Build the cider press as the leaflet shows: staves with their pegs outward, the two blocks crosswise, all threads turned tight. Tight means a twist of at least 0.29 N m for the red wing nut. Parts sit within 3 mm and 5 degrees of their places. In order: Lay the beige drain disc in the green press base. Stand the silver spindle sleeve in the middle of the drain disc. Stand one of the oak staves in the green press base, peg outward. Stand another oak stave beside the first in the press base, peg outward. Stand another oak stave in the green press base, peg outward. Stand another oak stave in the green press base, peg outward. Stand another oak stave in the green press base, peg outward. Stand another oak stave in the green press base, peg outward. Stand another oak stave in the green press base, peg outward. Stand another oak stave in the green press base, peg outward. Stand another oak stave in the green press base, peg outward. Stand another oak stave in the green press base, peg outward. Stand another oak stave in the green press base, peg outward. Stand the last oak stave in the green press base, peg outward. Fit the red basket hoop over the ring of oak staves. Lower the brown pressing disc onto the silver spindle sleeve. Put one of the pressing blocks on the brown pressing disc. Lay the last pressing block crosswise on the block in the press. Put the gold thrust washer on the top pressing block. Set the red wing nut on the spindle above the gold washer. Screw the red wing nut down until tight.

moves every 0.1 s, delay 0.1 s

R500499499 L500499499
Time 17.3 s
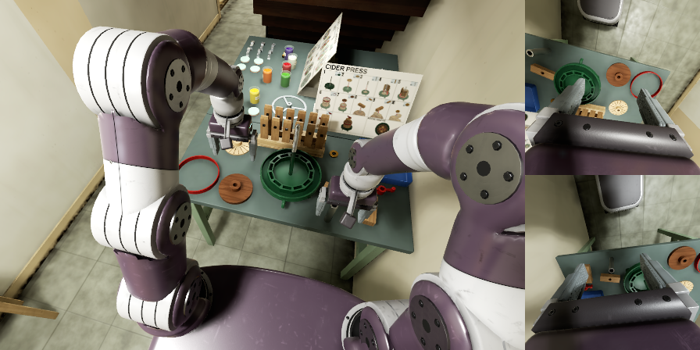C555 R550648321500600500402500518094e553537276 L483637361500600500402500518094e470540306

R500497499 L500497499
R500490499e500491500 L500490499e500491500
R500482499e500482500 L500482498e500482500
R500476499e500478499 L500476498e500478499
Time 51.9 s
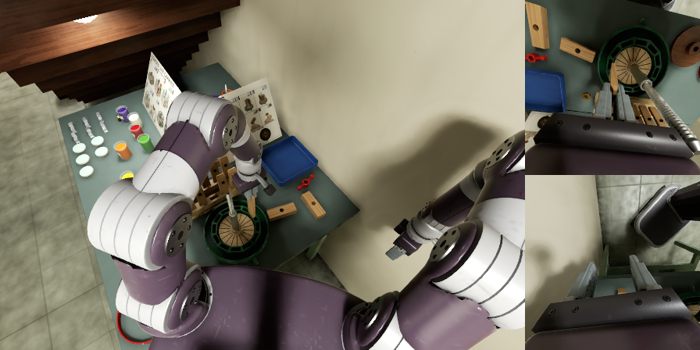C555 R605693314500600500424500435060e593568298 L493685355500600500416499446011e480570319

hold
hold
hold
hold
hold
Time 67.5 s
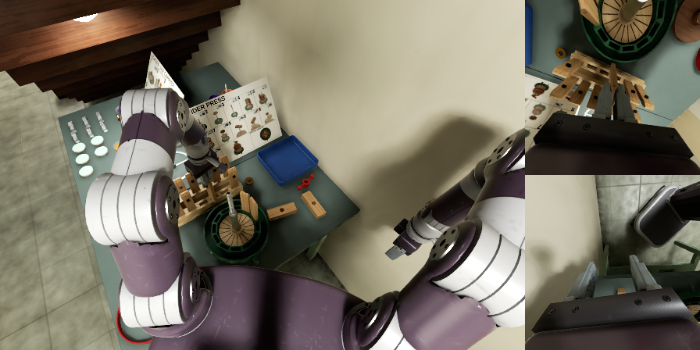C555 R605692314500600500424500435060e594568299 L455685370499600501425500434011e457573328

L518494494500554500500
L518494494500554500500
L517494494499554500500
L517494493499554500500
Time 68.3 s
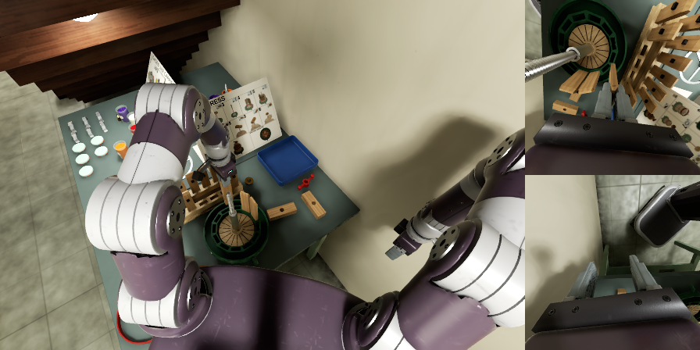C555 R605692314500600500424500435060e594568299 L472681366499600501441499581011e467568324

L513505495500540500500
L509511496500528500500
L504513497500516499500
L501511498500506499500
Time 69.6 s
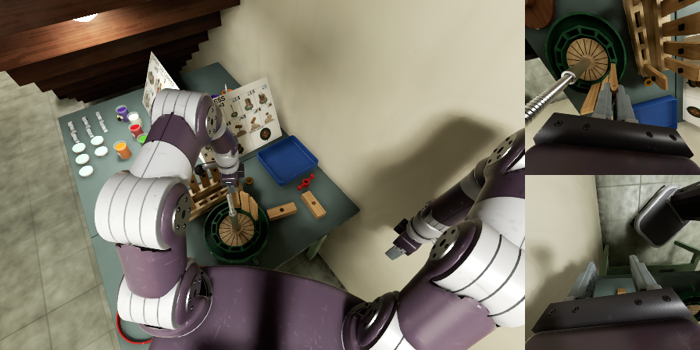C555 R605692314500600500424500435060e593568299 L477689364500600500494500600011e470573327

L499515499
L500513499
L500509499
L499504499
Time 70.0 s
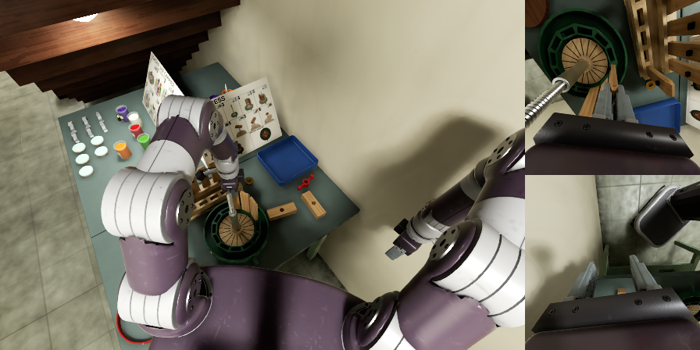C555 R605692314500600500424500435060e594568299 L476696364501600501494499600011e470578329

hold
hold
hold
L499499500
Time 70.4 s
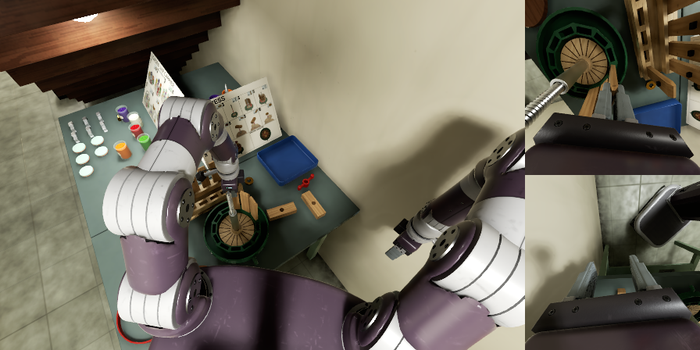C555 R605692314500600500424500435060e593568299 L476696365501600501494499600011e470579330

hold
hold
hold
L499500499501500500517
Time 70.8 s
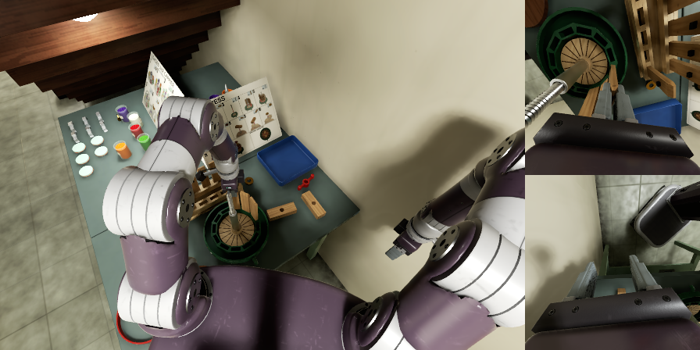C555 R605692314500600500424500435060e593568299 L476696365501600501494499600011e470579329

hold
hold
hold
hold
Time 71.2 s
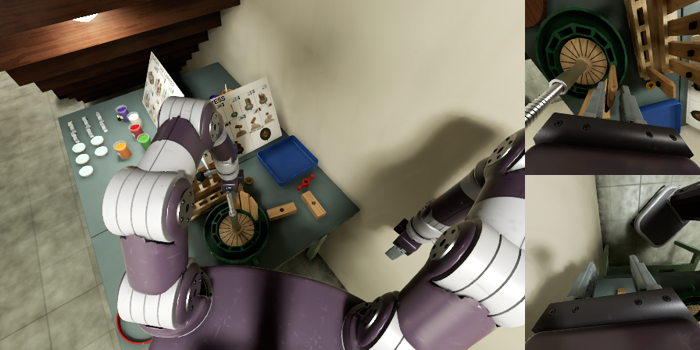C555 R605692314500600500424500435060e593568299 L476697365501600502494498600028e470579329

L500495499
L500490498
L499479499
L499467499
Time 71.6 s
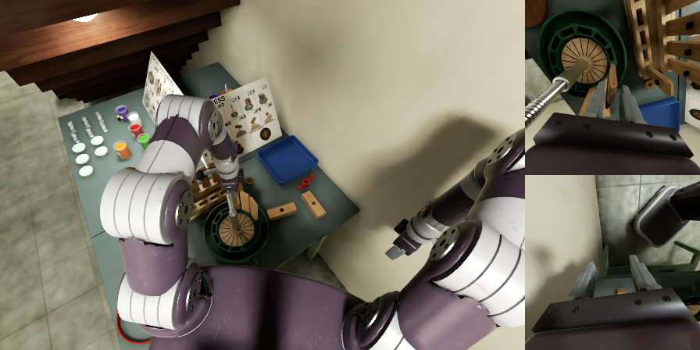C555 R605692314500600500424500435060e593568298 L476693364501600502494498600028e470577328

L499461502499499500500
L499463506499497500500
L497478515499492500500
L496498527499486500506
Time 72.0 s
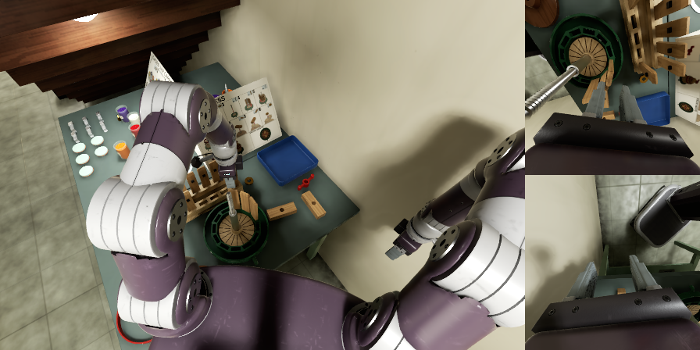C555 R605692314500600500424500435060e593568299 L476678367501600502490498600028e469567324

L494517537499482500500
L493530544500479500500
L493534543500478500500
L494531539501480501500
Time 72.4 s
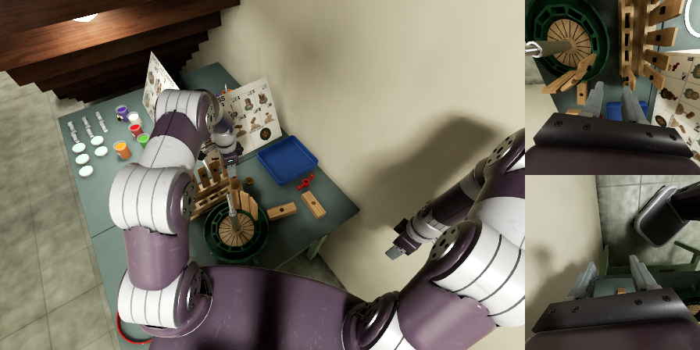C555 R605692314500600500424500435060e593568298 L474687383501600499463501593034e468578333

L495523529501485501500
L497515518501491500500
L499507509502495500500
L499502503
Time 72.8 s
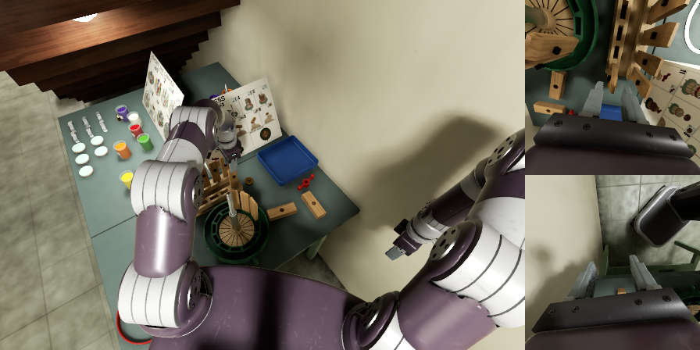C555 R605692314500600500424500435060e594568298 L472696394500600499445501584034e467594341

hold
hold
L500504499
L500509499
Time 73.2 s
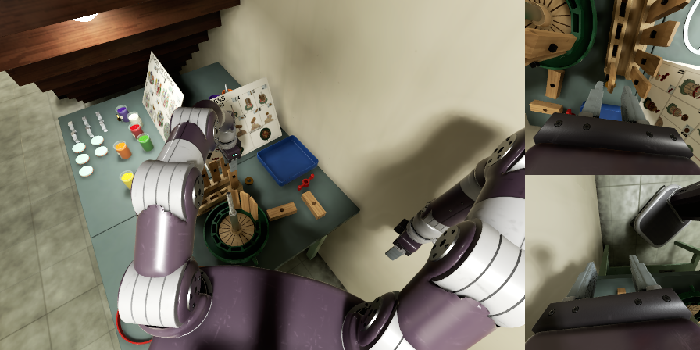C555 R605692314500600500424500435060e594568298 L472697395500600500445500583034e467595342

L500516498
L500520498
L500517498
L500510499501501500466
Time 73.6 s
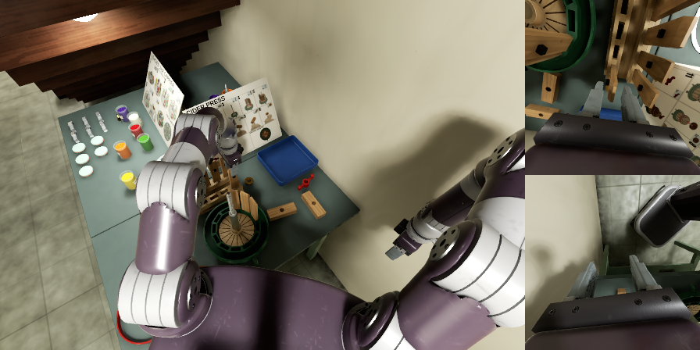C555 R605692314500600500424500435060e594568298 L472704395500600500445500583034e468600343

L500505499
hold
hold
L499500499
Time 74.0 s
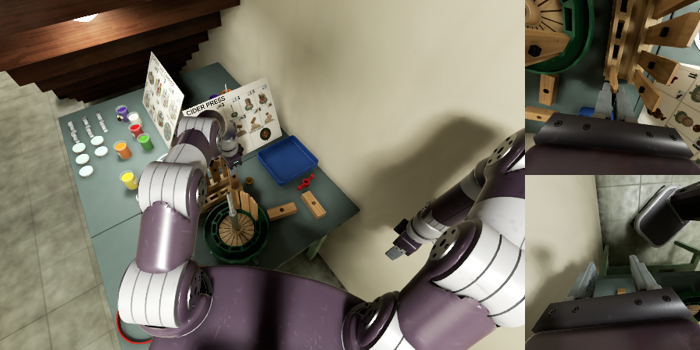C555 R605692314500600500424500435060e593568299 L472706395500600501445499584011e468602343

L499496499
L499490499
L499478499
L499468498500498499500
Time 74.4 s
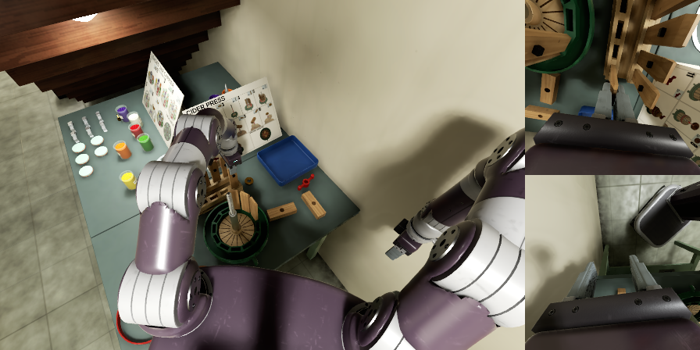C555 R605692314500600500424500435060e594568298 L472703395500600501445499584011e468601342

L499467496500491499500
L498471494499483500500
L496479491499472500500
L494487489500462500500
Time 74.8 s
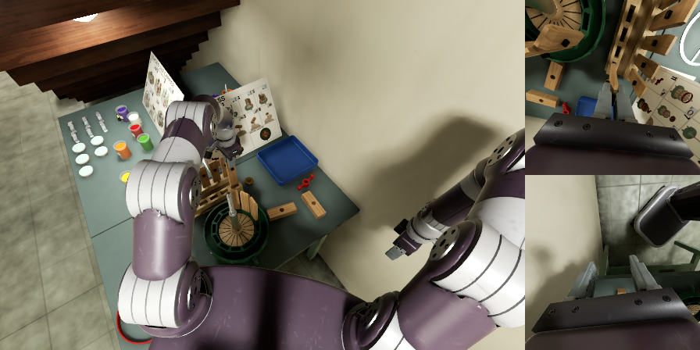C555 R605692314500600500424500435060e593568298 L472690393500600501431499572011e467590340

L493492487500456500500
L493494486499453499500
L493495486499452499500
L493495486499452500500
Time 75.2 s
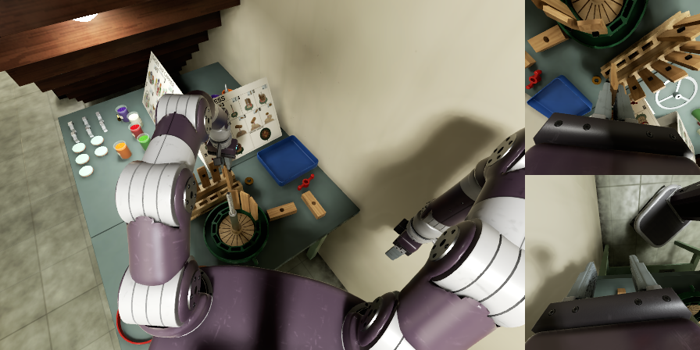C555 R605692314500600500424500435060e594568298 L469687388501600501401500512011e466583337

L493495486500452500500
L493495486500452500500
L493495485499452500500
L493495485499452500500
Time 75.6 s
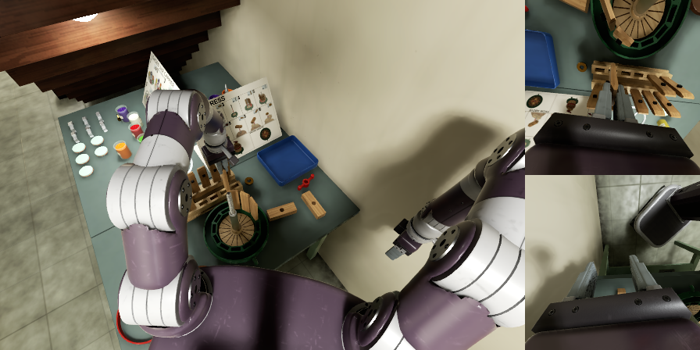C555 R605692314500600500424500435060e594568298 L466686382500600501419501442011e464579334

L494495485500452499500
L494495486500452500500
L493495486499451500500
L493496485500452500500
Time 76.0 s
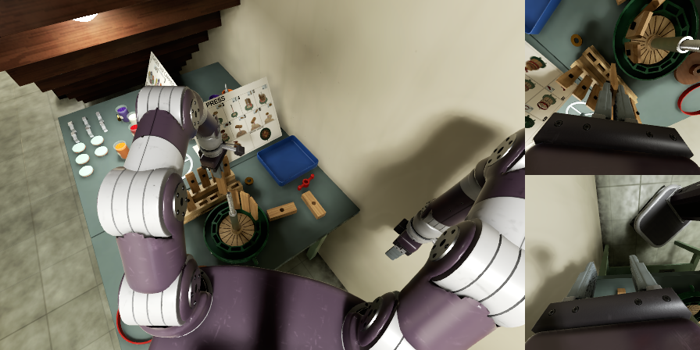C555 R605692314500600500424500435060e594568299 L464684376500600500479500402011e463574331

L495497485500455500500
L497499484500459500500
L501503481499468500500
L505507481500480500500
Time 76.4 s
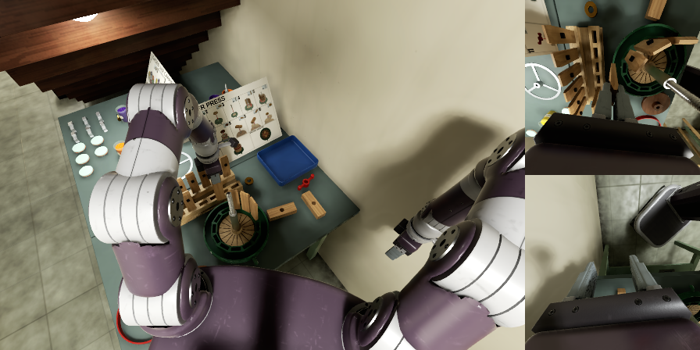C555 R605692314500600500424500435060e594568299 L462684369500600501543501410011e461571328

L507508484500490500500
L506506488
L503503494
hold
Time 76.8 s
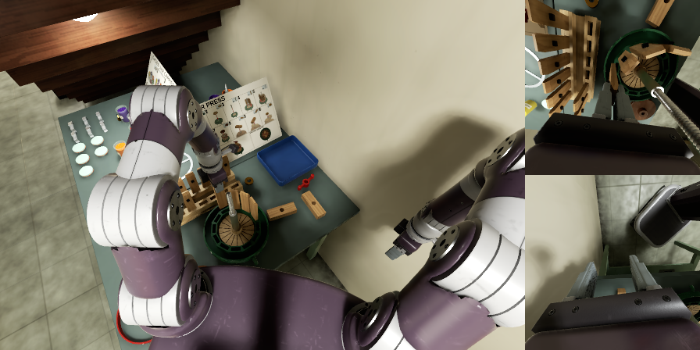C555 R605692314500600500424500435060e593568299 L464687364500600501555500417011e463571326

L499499499
hold
hold
hold
L501499497
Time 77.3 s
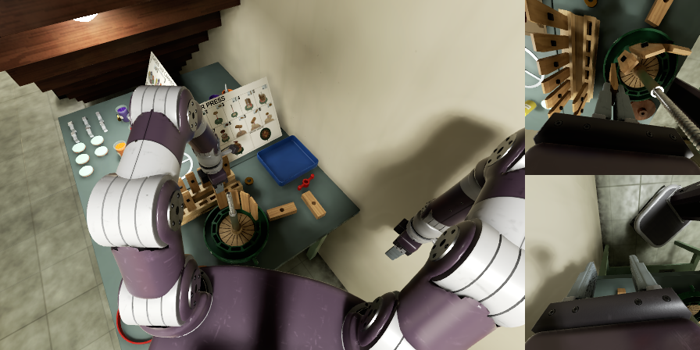C555 R605692314500600500424500435060e594568299 L465687363500600500555500416011e463571326

L503500495
L504501494
L503504494499499500500
L502509495
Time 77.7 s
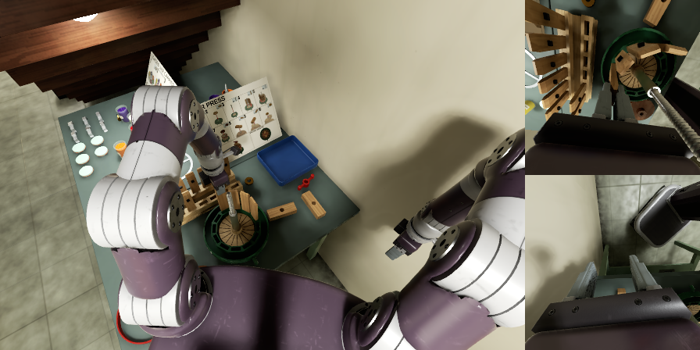C555 R605692314500600500424500435060e594568299 L466688362500600500555500417011e464571326

L500513497
L499515499
L499515499
L500511499
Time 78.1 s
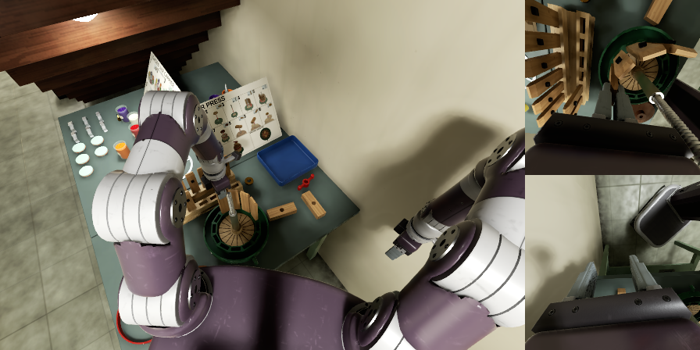C555 R605692314500600500424500435060e594568299 L466694361500600499556499417011e464575328

L500506499
L499503498
hold
hold
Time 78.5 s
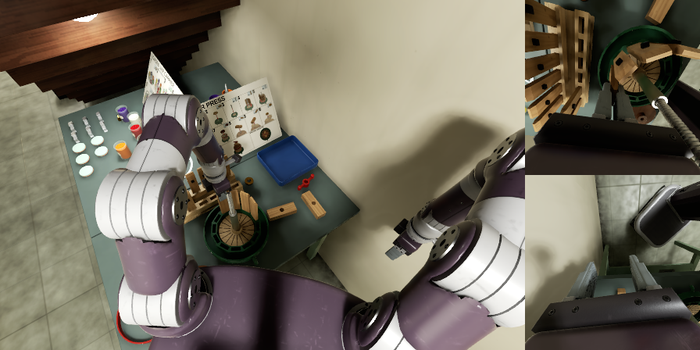C555 R605692314500600500424500435060e593568299 L466696361500600500556500417011e464577330

hold
L499500500500500500500
hold
hold
